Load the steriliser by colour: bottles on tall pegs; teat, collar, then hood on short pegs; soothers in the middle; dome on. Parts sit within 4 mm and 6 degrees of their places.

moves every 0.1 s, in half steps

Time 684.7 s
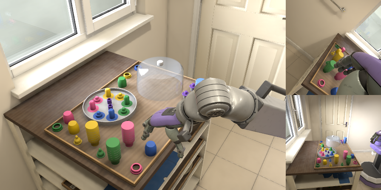C538 R512639375500600500419500559093t515490622i521603619m504605623r487605619l472601598e557602370

R501498502
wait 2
Re499500498
Re499500498
R503500500e499500498
Re500500500
Re502498499
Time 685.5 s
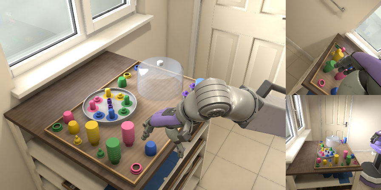C538 R512639375500600500419500559093t515490622i521603619m504605623r487605619l472601598e557601369

Re500498500
Re500496500
Re500496500
Re500498500
Re500496500
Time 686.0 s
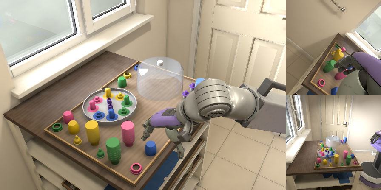C538 R512640375500600500419500559093t515490622i521603619m504605623r487605619l472601598e558601370

Re500496500
Re500496500
Re500496500
Re500494500
Re500496500
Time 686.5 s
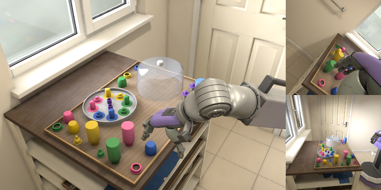C538 R512639375500600500419500559093t515490622i521603619m504605623r487605619l472601598e559599370

Re500496500
Re500496500
Re502494499
Re500494500
Re500494500
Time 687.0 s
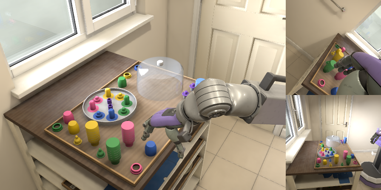C538 R512640375500600500419500559093t515490622i521603619m504605623r487605619l472601598e559598370

Re500494500
Re500494500
Re502494499
R501496502e500494500
Re499496498
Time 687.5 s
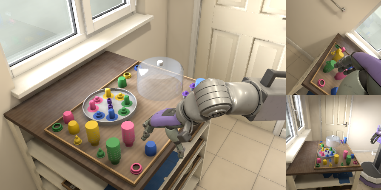C538 R512640375500600500419500559093t515490622i521603619m504605623r487605619l472601598e560596370

Re499496498
Re500494500
R503498503
hold
Re500498500
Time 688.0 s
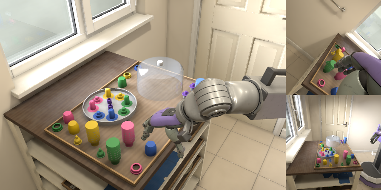C538 R512640375500600500419500559093t515490622i521603619m504605623r487605619l472601598e560596370

hold
hold
hold
hold
B503504500
B508511500
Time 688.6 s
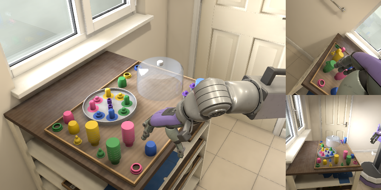C538 R512639375500600500419500559093t515490622i521603619m504605623r487605619l472601598e559596370

B515520500
B521528501
B527535501
B533542501
B537548501
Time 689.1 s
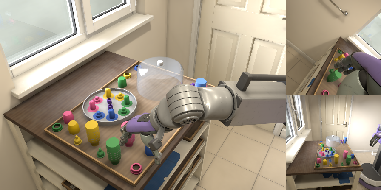C538 R494639369500600500419500559093t515490622i521603619m504605623r487605619l472601598e541596364

B540552501
B542555501
B543557501
B543557502
B543556502
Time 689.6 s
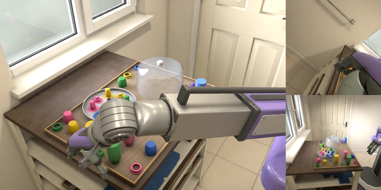C538 R460639358500600500419500558093t515490622i521603619m504605623r487605619l472601598e508596354

B540552501
B537549501
B533544501
B529538501
B524530500
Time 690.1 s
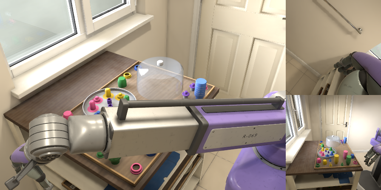C538 R431639348500600500418500558093t515490622i521603619m504605623r487605619l472601598e479595344

B517522500
B510513500
hold
hold
hold
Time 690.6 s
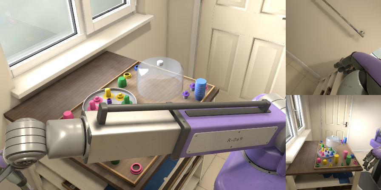C538 R424639346500600500418500558093t515490622i521603619m504605623r487605619l472601598e472595342

hold
hold
hold
hold
E499504
E492523
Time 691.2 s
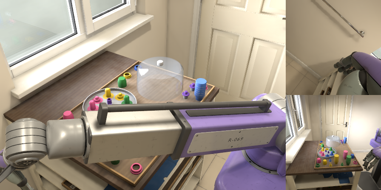C538 R424639346500600500418500558093t515490622i521603619m504605623r487605619l472601598e471596342

E483551
E475573
E474576
E481556
hold
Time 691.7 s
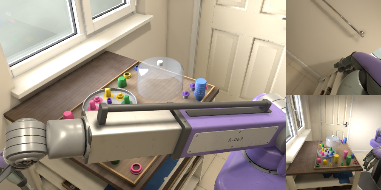C538 R424639346500600500418500558093t515490622i521603619m504605623r487605619l472601598e471596342

hold
hold
hold
hold
hold
R509504511500504500500t500501500i500499500m500499500r500499500l500499500
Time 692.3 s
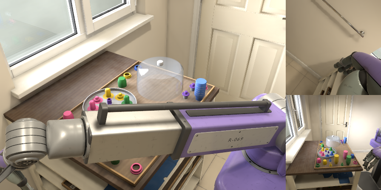C538 R424639346500600500418500558093t515490622i521603619m504605623r487605619l472601598e471596342

R518510525500510500500t500505500i500496501m500495500r500495500l500497502
R529520545500518500500t500508500i500493502m500492500r500492500l500495503
R537528560500524500500t500510500i500491503m500489500r500490500l500493504
R548538577500530500500t500511500m500489500r500489500l501493503
R556546589500534500500t500511500i500494502m500489500r500490500l501493503
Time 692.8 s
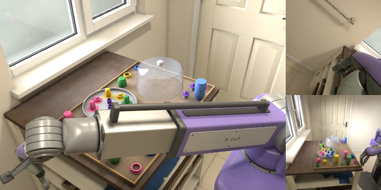C538 R432646360500600500431500572075t515502622i521594622m504592623r488592620l472593603e476601349

R562550595500538500500t500504500m500495500r500496500l500497501
R560548596500540500500t500502500i500495501m500496500r500496500
R559546595501540499500t500501500i500495501l500498501
R559548595501538499500l501500500
R560550596501538499500t500499500i500499500l501500500
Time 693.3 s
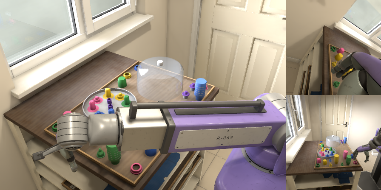C538 R446659382500600499457501590065t515507622i521587623m504587623r488587620l472590604e485612363

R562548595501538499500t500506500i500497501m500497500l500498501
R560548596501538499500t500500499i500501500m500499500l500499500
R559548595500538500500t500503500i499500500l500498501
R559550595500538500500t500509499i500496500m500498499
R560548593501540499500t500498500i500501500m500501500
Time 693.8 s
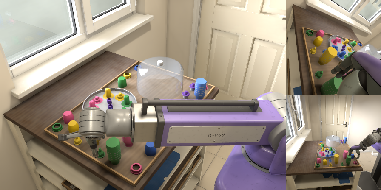C538 R461671405500600499488501599056t515513622i521584623m504585623r488587620l473588605e492622379

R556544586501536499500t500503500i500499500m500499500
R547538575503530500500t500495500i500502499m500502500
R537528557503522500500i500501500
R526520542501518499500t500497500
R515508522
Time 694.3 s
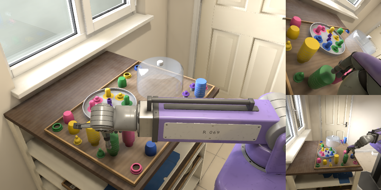C538 R470679420500600500510500600062t515509622i521587623m504586623r488587620l473588605e496629391

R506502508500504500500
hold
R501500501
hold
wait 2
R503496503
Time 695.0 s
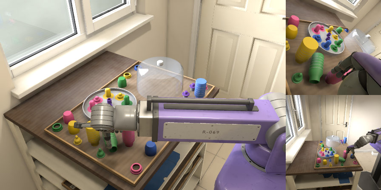C538 R470679421500600500511500599063t515509622i521587623m504586623r488587620l473588605e496630392

hold
hold
hold
R493498510500502500500
R482496522500504500500
